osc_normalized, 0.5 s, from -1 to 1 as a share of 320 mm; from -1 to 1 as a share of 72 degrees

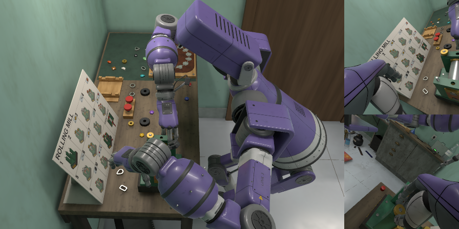R 342 103 192, -1 5 -100, -12 99 5, 17, tips 14 32 124, 24 64 125, 5 62 124, -10 41 57. L 448 310 273, 0 0 -100, -77 64 0, 96, tips 15 12 123, 21 -106 124, 4 -106 125, -13 -107 122. Base. Camera 314 819 1095, 2 -67 -74, -100 -3 -1

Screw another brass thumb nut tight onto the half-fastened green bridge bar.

[-0.002, 0.000, 0.000, -0.002, -0.001, -0.250, 0.99, 0.000, 0.000, 0.000, 0.000, 0.000, 0.000, 0.000, 0.000, 0.000, 0.000, 0.000, 0.000, 0.000, 0.000, 0.000, 0.000, 0.000, 0.000, -1.00, 0.000, 0.000, 0.000, 0.000, 0.000, 0.000, 0.000, 0.000, 0.000, 0.000, 0.000, 0.000, 0.000, 0.000, 0.000]
